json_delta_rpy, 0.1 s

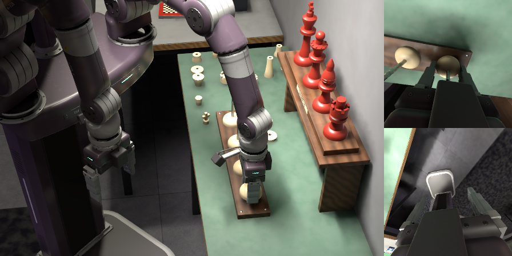R 316 -153 202, 0 0 -100, 0 -100 0, 94. L 495 137 50, 0 0 -100, 71 -70 0, 57. Base. Camera 1049 -726 1163, -49 57 -66, 77 64 -2

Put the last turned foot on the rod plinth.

{"left": {"position": {"x": 0.0, "y": 0.0, "z": -3.0}, "grip": 0.54}}
